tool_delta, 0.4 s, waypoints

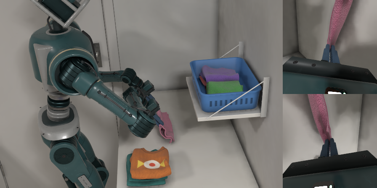R 11 997 1532, 58 82 6, 81 -58 8, 5. L -9 998 1722, 56 82 5, -82 57 -7, 5. Base. Camera 1845, -4 48 88, 100 8 0

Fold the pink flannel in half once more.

R499444509502503500495 L502553506502497501495 B500500500
